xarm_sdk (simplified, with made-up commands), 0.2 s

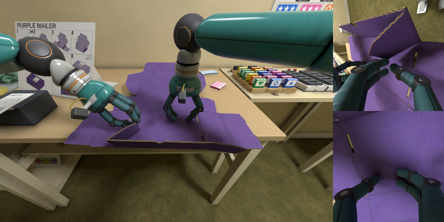R 502 -51 778, 1 0 -100, 16 99 0, 34, tips 0 -27 144, 12 25 145, -12 23 145. L 445 95 802, -2 -67 -75, 3 74 -67, 1, tips 0 11 145, 12 -7 146, -12 -7 146. Base. Head 0 38. Camera 192 0 1043, 79 0 -62, 0 -100 0
right.set_servo_cartesian([502.3, -51.1, 777.7, 180.0, 0.6, 170.7])
right.set_gripper_position(229)
right.move_thumb(0.0, -26.8, 143.7)
right.move_index(11.5, 25.4, 144.7)
right.move_middle(-11.5, 23.1, 144.8)
left.set_servo_cartesian([445.2, 94.7, 802.3, -138.2, 0.1, 178.0])
left.set_gripper_position(6)
left.move_thumb(0.0, 11.1, 144.7)
left.move_index(11.5, -6.6, 146.4)
left.move_middle(-11.5, -7.1, 146.3)
base.move(0.0, 0.0, 0.0)
head.move(0.0, 38.1)

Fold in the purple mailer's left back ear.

right.set_servo_cartesian([499.2, -52.8, 760.7, 179.8, 0.1, 170.8])
right.set_gripper_position(231)
right.move_thumb(0.0, -25.1, 144.7)
right.move_index(11.5, 25.2, 145.7)
right.move_middle(-11.5, 25.6, 145.8)
left.set_servo_cartesian([494.9, 118.7, 813.6, -138.0, 0.8, 178.0])
left.set_gripper_position(259)
left.move_thumb(0.0, 29.3, 145.3)
left.move_index(11.5, -26.9, 146.4)
left.move_middle(-11.5, -28.3, 146.3)
